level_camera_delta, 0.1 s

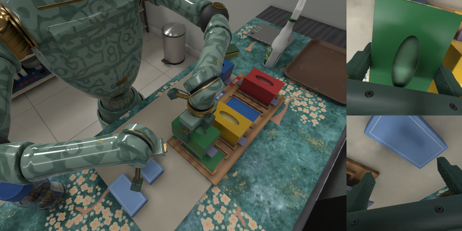R -96 522 205, -5 95 30, -99 0 -15, 95. L 62 494 268, 0 100 -1, 70 1 71, 82. Base. Camera 609, -2 83 55, 100 2 0

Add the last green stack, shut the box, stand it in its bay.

R500500500 L503500496500500500490 B500500500
